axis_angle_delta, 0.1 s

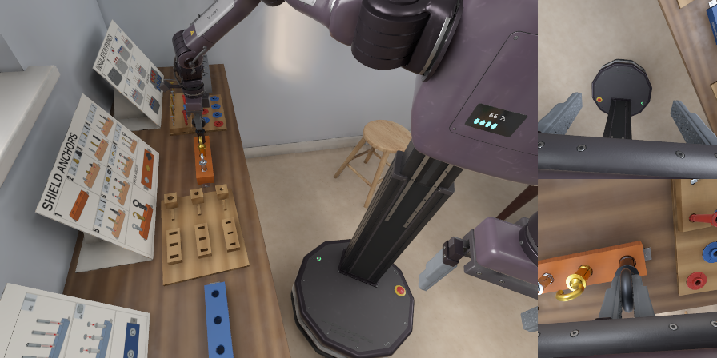R -58 -732 113, 0 0 -100, -88 -48 0, 11. L 375 -19 385, 0 0 -100, 0 -100 0, 110. Base. Camera 593 -226 730, -63 -22 -75, -39 92 5

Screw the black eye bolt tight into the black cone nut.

right position: 0.0 0.1 -0.3; rotation: 0.00 0.00 -1.00 18.3; gripper: 0.0
left position: 0.0 0.0 0.0; rotation: -0.72 -0.69 0.03 0.1
base: 0.0 0.0 0.0
